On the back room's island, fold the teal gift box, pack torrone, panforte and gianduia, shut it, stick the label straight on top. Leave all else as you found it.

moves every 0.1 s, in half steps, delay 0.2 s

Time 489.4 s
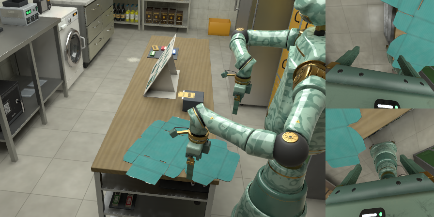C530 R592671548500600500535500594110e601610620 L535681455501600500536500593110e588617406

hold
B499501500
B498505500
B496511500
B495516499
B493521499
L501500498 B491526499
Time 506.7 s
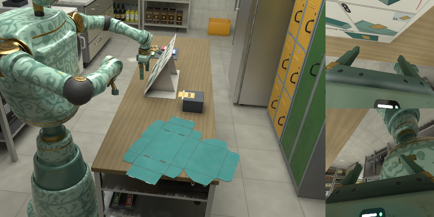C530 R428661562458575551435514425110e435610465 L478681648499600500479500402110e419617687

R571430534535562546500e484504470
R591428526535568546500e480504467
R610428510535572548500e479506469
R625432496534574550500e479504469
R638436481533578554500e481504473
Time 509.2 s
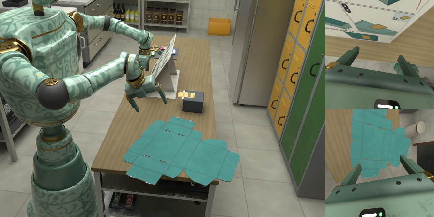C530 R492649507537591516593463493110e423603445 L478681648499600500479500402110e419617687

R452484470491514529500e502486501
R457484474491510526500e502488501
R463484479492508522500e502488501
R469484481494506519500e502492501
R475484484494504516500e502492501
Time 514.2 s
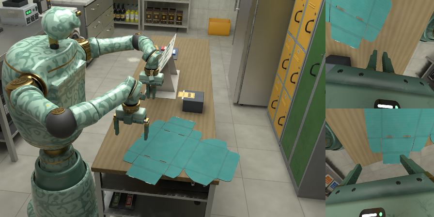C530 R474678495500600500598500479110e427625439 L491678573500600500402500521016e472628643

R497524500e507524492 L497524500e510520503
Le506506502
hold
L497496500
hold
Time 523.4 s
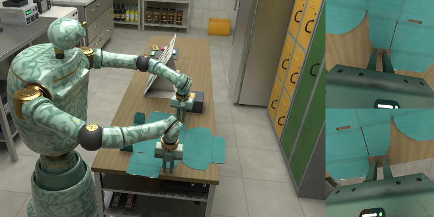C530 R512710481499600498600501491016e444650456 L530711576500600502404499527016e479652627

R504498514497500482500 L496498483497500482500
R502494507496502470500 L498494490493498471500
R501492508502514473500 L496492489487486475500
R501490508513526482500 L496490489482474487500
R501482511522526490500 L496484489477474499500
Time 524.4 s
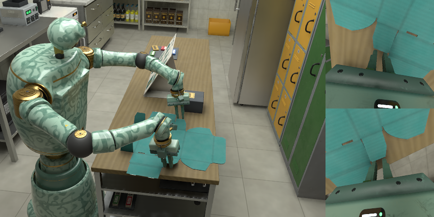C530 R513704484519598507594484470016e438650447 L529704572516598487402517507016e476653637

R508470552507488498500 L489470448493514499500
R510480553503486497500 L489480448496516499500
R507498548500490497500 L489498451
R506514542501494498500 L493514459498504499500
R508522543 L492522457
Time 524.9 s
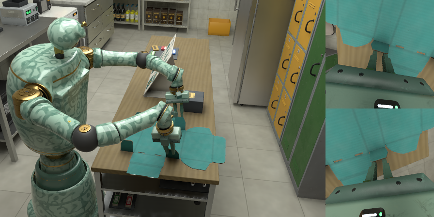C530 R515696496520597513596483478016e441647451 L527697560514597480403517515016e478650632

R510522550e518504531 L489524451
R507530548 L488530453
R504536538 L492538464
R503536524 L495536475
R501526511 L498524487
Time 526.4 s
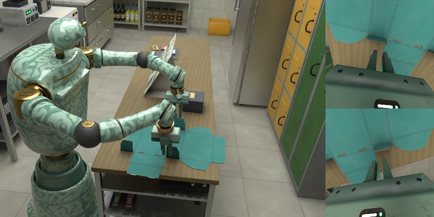C530 R508697493508599507598494482016e443645453 L522698566505600492402506519016e479648629

R457506605502500507540 L392504513502500507522
R501508619502500507540 L390506508
R518506602503500505540 L388504507500500506500
R514504573502500504530 L393502508500502506500
R506502536 L412500504500502506500
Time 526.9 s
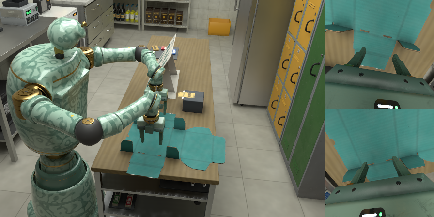C530 R495697515503600508598499482083e443643454 L495697571502600493402504518076e475646644

R501500514 L438502502500500506500
L466500500
L487500500
hold
hold
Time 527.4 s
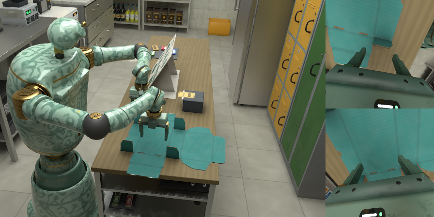C530 R496698522501600508598500482100e448643462 L479698572499600493402501519076e473644648

R504506514503500500500
R508512531504500498500 L498500499
R512520550507500498500 L498506493
R517526560507500498500 L495514485
R516538556507500498500 L491524477
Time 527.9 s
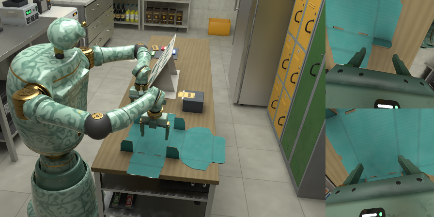C530 R497700526502599510598500482100e449644464 L479698572499600493402500519076e473644648

R512548542507500498500 L489530472
R505546522507500498500 L490526475500498500500
R501536508505500497500 L494516482
R498522499 L506508490
R498524499 L520502496
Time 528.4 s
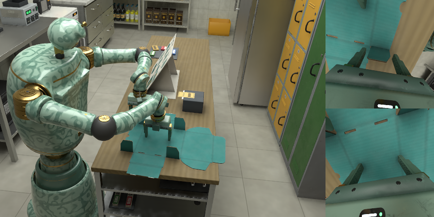C530 R501709537503599517598500482100e452652473 L476704566499600493402500518076e475648643

L524488497
L520474496
L522466495
L531464495
L542464494
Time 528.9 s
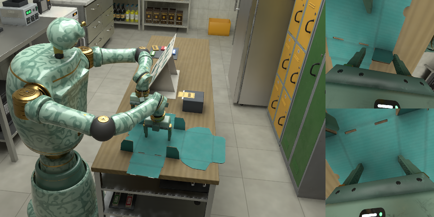C530 R501709537503598518598500482099e451653472 L480702565499600493402500518077e476647641

L548468493
R497524500 L555476492
L559486490
L559496490
L556508493
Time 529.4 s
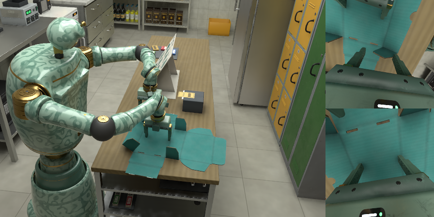C530 R501709536503598517598500481099e451653472 L490694563498600493402499518078e477642638

L551518493
L544524495
L534524495
R496518502 L524522497
R487496502 L514518499
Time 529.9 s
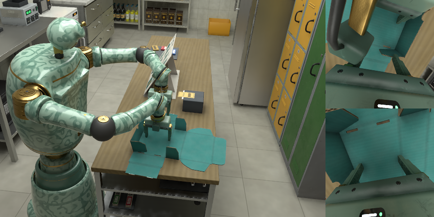C530 R501709536503598518598500481099e451653472 L502694561497600493402499518076e478643633

R480466504500498500460
R483438504501500498460
R483424504501500498460e498446487
R464420508503500500474
R439426513503500500500
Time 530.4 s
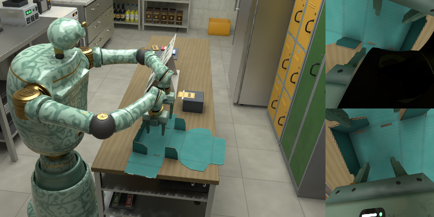C530 R498701537503598518598500481059e451649470 L505696560498600493402499518076e479644631

R422478520503500500500
R424534524503500500500
R451562521
R483558514
R498536509502498501500
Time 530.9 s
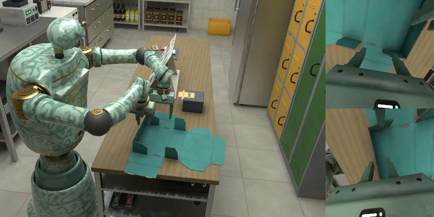C530 R482695542505598520598499481034e449641465 L505696560498600493402499518076e479644631

hold
hold
R500500500500500500466
R500500500
hold
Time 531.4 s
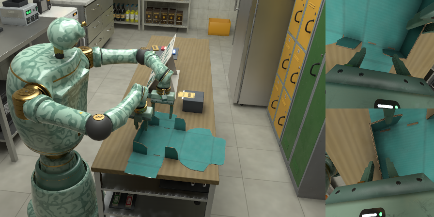C530 R481701543504598520598500482034e449646465 L505696560498600493402499518076e479644631

hold
L500506503
L502492513500500494500
L509480523499500492500
L532488530499500489500
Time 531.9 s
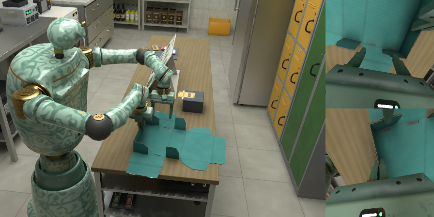C530 R481701543504598521598500482003e449646465 L504696560498600493402499518076e479644631

L560506528498500487500
L582520509498498487500
L586524492498498487500
L570518483499500489500
L550514488499500492500
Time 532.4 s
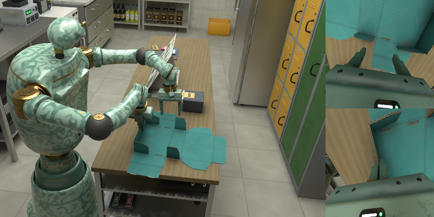C530 R481701543505598520598499482002e449646465 L518696565507599492402509517076e478646634

L526506494
hold
hold
hold
hold
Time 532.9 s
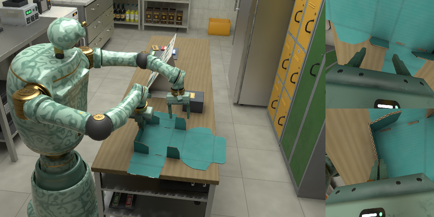C530 R481701543504598520598499482002e449646465 L527699563512599491402513517076e479648628

hold
L499508492
L502516483
L502526476498502499500
L503530471
L502528476
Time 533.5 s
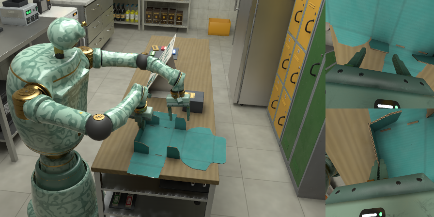C530 R481701543504598520598499482002e449646465 L527701561512599491402513517076e479649626

L498520480
L490508494
L479500500
L478486505
L479474503
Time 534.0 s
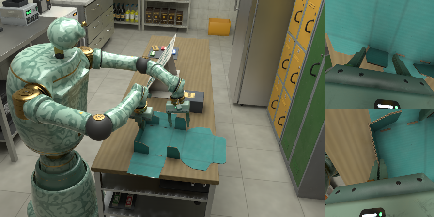C530 R481701543504598520598499482002e449646465 L527706556512599490403514518076e480653622

L476464503502502504500
L469462505502502507500
L461462506502502510500
L452466507503502515500
L447472510503502518500
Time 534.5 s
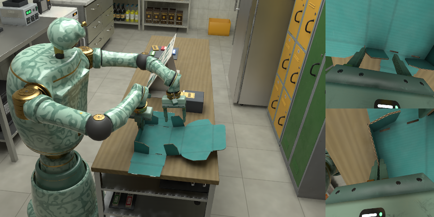C530 R480701543503598521599500484003e449646465 L521699558511599491402512518078e480649625

L444482510504502517500
L443496512502502513500
L444510510
L450520510
L458526509
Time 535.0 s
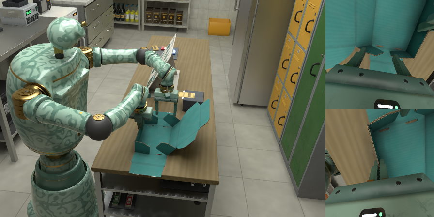C530 R480701543503598521599501484003e449646465 L508693560501600492402503519077e479644630

L468526507
R501500498500504500500 L475522505
L479520503
L479524503502500504500
L485526503
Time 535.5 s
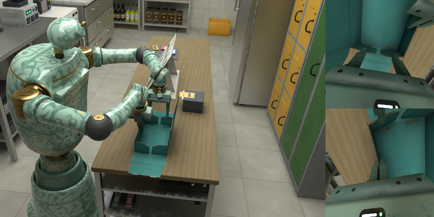C530 R480701543504598521599500483003e449646465 L501695561501600492402502519074e478644635

hold
hold
R508500499500504500518 L492524501
R508494499 L493522499
R505470497497502500500
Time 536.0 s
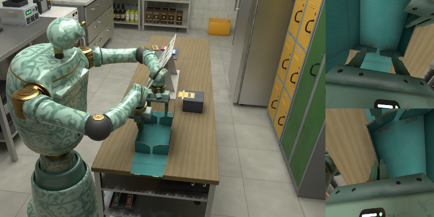C530 R480701543503598521599500483003e449646465 L499695562500600493402502519073e478644635

R500442487496500499500
R496434452494498500500
R490442413490498502494
R490464383489498504500
R489488372490496502500
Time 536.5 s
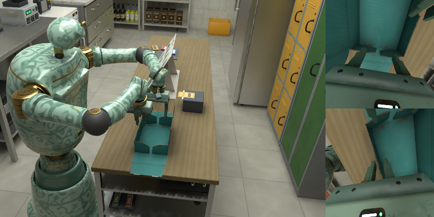C530 R480691536504598517599499483021e448639463 L499695562499600493402501519075e478644635

R488500363490496502500
R488502361487496502500 L499522502
R500510365487496502500
R517522370489496504500
R542538378489496504500
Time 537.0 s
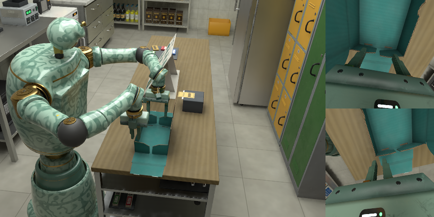C530 R477688503502600508599499486015e434636442 L499695562499600493402500519075e478644635

R560546390487496502500
R556544416489496501500
R539532442492496501500
R520516470
R509506489497500500500
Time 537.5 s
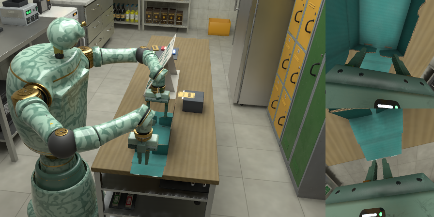C530 R488697476500600500599500490015e428642436 L499695562499600493402501519075e478644635

hold
hold
hold
hold
R517528477500494500500
R531556458500488500500
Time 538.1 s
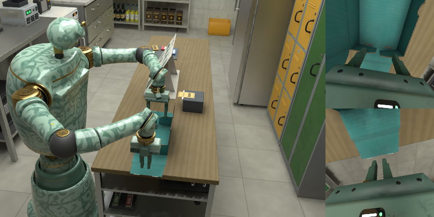C530 R490698474500600498600500490015e428643436 L499695562499600493402501519075e478644635

R524564466500490500500
R512550486
R503528503
R502514510
R504502517
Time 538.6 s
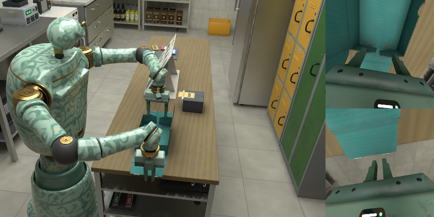C530 R494710468500600499600500496015e429650437 L499695562499600493402501519075e478644635

R504498520500498497500
R503494515497498485500
R501492508498502472500
R499490510505514473500
R499490510513526482500
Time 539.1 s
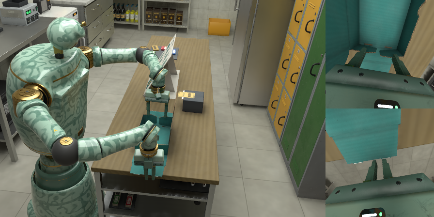C530 R494710470507600496600493496016e429651437 L499695562499600493402501519075e478644635

R499482510519526493500
R499472510521520497500
R500460516521512500500
R499450520521514500500
R499446523525534508500
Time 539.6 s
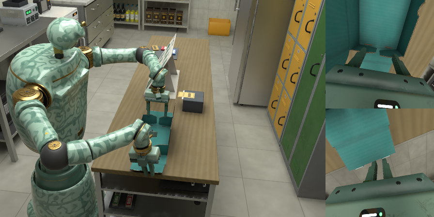C530 R494705472519598505596483476016e422651432 L499695562499600493402501520075e478644635

R498450524531560519500
R498454527538584530500
R495458530541596538500
R497462537539600544500
R499468544539600547500
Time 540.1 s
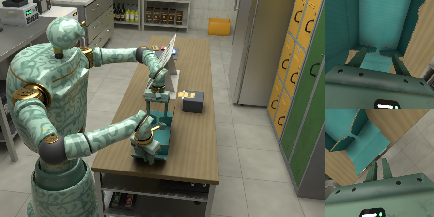C530 R493692478512597523573507433015e422645431 L499695562499600493402501519075e478644635

R504476556540596545500
R506486563540584539511
R507502559537550524500
R510520550534520506514
R510534543530504496500e500540500
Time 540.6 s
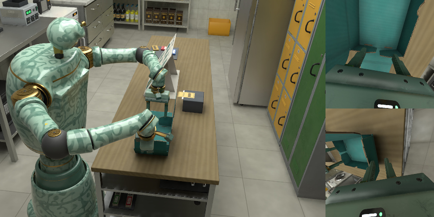C530 R493686491506587550493550414026e424640433 L499695562499600493402501519075e478644635

R509540542524500497504e502536504
R509530545511502493500
R512518544495506490500
R513516543479512487500
R513520540467516483503
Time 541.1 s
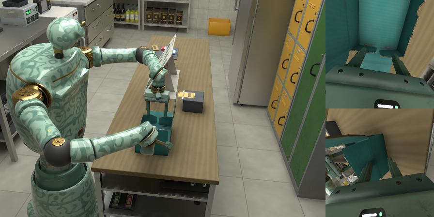C530 R495693502511575565491566425044e424649434 L499695562499600493402501519075e478644635

R511526533460518476500
R510532522454516474500
R511536509451516471500
R510536498448514471497
R509534489447510473500
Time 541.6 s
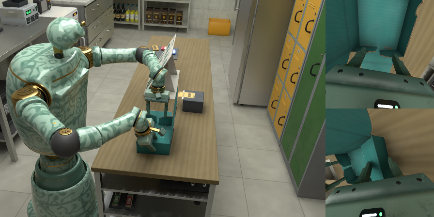C530 R498699510534587535489541409047e429643437 L499695562499600493402501519075e478644635

R510528485447506476488
R510516482449504480500
R505506478455502485493
R502504476472500492500
R504502477493500496470
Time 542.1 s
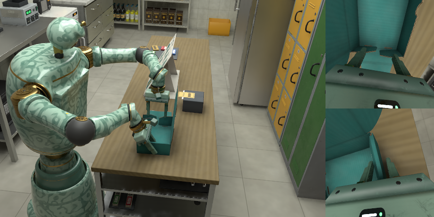C530 R499705508554584494488500401029e439638447 L498695562499600492402500519076e478644635

R503504487506502500500
R503506500510502501500
R503504505507504501500
hold
hold
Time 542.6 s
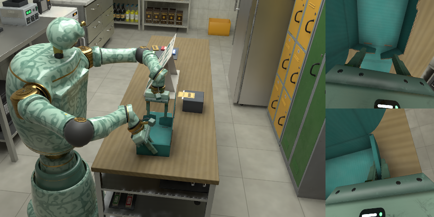C530 R499704505558581494490500401009e438638446 L499695562499600493402500519076e478644635

R503514500496504486497
R504520498495504475500
R501528498497506479500
R503532497498506493508
R500530497
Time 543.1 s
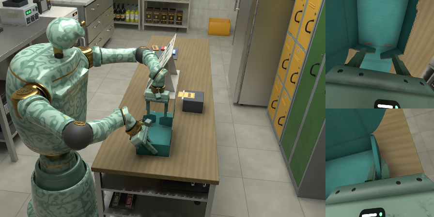C530 R500705506567574494490501400010e437641445 L498695562499600493402500520076e478644635

R503528497497504497510
R503528497493504496505e512512513
R502530494487504497500
R504534495485502495500
R503536497488502495500
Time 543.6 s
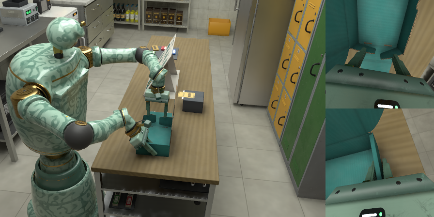C530 R499706505566575491489498401015e438641446 L498695562499600493402500520075e478644635

R503536497491504495500
hold
hold
L495494503503498500500
L491472516504498498460
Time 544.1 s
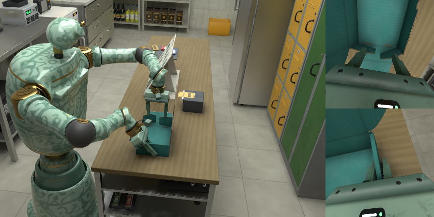C530 R499706505565575489491493401016e439640448 L498695562499600493402500520075e478644635

L502470557504498498460
L516490598506498500460
L533520615508498499480
L541538606508498499500
L539538584508498499500
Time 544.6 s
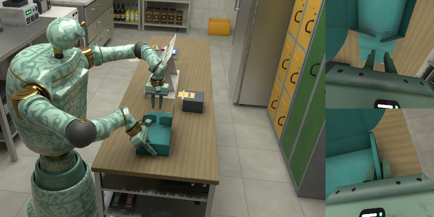C530 R499707505564576489490493401016e439640448 L499691576500600497402500518016e475641643

L531530559
L518516528
L508508509
hold
hold
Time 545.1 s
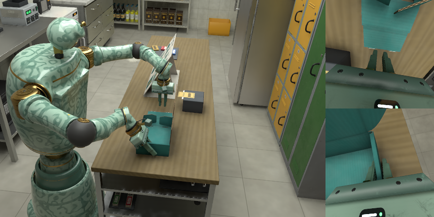C530 R499707505564576488490493401016e439640448 L506698592501600501401500517016e470645654

hold
hold
L505502497
hold
L507502498
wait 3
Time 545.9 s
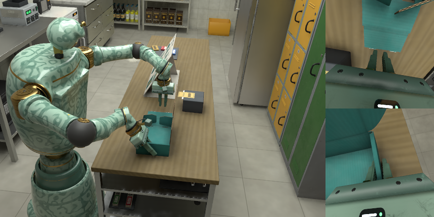C530 R499707505564576488490493401016e439640448 L506699592501600501401500517016e470645654

L510532525
L518558547502502501500
L516566540
L507550514
L501532496
